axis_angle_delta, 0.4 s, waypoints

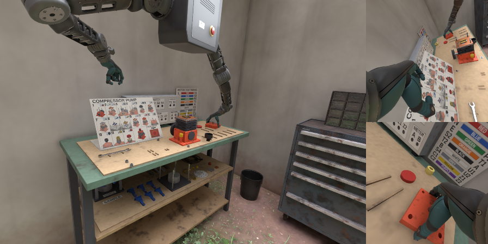R 102 -687 26, 0 0 -100, 100 -3 0, 96, tips 16 -7 124, 21 107 122, 4 106 125, -13 106 121. L 341 160 361, -1 0 -100, -26 97 0, 30, tips 15 -16 107, 16 -78 108, 6 -44 74, -10 -40 66. Base. Camera -484 791 425, 51 -83 -24, -84 -53 6

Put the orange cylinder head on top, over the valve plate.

right position: 0.0 0.0 2.9; rotation: -0.17 0.98 -0.06 0.1; gripper: 8.5; thumb: 0.1 6.0 -0.7; index: -0.1 -3.5 0.4; middle: 0.0 -2.0 0.1; ring: 0.1 -1.1 0.2
left position: 0.0 0.0 0.0; gripper: 3.0; thumb: 0.0 0.0 0.0; index: 0.0 0.1 0.0; middle: 0.0 0.0 0.0; ring: 0.0 0.0 -0.1
base: 0.0 0.0 0.0
